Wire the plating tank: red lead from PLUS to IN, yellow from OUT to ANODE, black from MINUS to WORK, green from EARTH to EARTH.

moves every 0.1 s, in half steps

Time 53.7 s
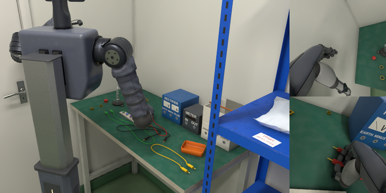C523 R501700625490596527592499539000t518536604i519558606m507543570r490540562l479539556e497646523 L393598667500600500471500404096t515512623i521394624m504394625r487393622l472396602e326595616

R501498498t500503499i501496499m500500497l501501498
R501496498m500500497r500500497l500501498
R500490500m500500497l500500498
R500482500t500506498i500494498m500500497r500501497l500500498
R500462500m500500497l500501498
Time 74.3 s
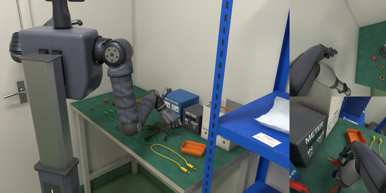C523 R543688576528593522563500422000t518537605i518558607m507545563r490543556l478542551e484649511 L393598667500600500471500404096t515512623i521394624m504394625r487393622l472396602e326595616

R512508509
R519514518
R524516521499502502500
R526512522
R524508521
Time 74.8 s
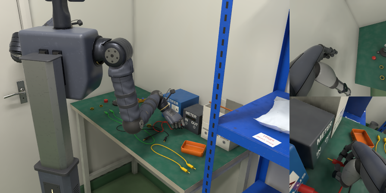C523 R549691581527594522562500422000t518537605i518558607m507545563r490543556l478542551e487649516 L393598667500600500471500404096t515512623i521394624m504394625r487393622l472396602e326595616

R516504514
R510500508e512498507
hold
hold
hold
R502500501
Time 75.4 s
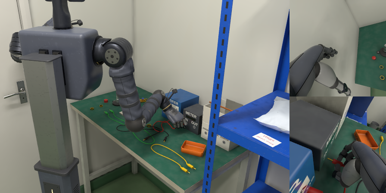C523 R551692583527594522562500422000t518537605i518558607m507545563r490543556l478542551e489649519 L393598667500600500471500404096t515512623i521394624m504394625r487393622l472396602e326595616

R503502503i503487491
R506500506e511496504
R510500508e518494502
R510500508e515496505
R508500507
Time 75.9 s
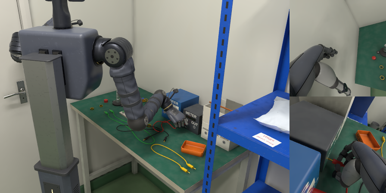C523 R553692585527594522563500422000t518537605i518558607m507545563r490543556l478542551e492648520 L394598667500600500471500404096t515512623i521394624m504394625r487393622l472396602e326595616

R505500504
hold
hold
hold
R505498504
